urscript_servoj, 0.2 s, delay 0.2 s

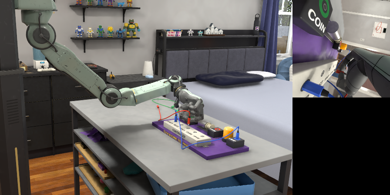R joints 27 41 63 -70 -94 5, 516 -477 91, -82 -36 -45, 39 -92 2, 0, tips 21 42 129, 26 65 131, 8 54 75, -14 52 67. Torso joints 534. Base. Camera -614 -1278 536, 70 67 -24, 69 -72 2
servoj([0.4642, 0.7089, 1.0998, -1.2248, -1.6482, 0.0887])
rq_move(255)
set_thumb([0.021, 0.042, 0.129])
set_index([0.026, 0.065, 0.131])
set_middle([0.008, 0.054, 0.075])
set_ring([-0.014, 0.052, 0.067])
set_torso([0.534])
set_base([0.000, 0.000, 0.0000])

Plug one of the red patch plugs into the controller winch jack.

servoj([0.4361, 0.7144, 0.9629, -1.3670, -1.6265, 0.2031])
set_thumb([0.023, 0.053, 0.124])
set_index([0.027, 0.054, 0.125])
set_base([0.000, 0.000, 0.0003])
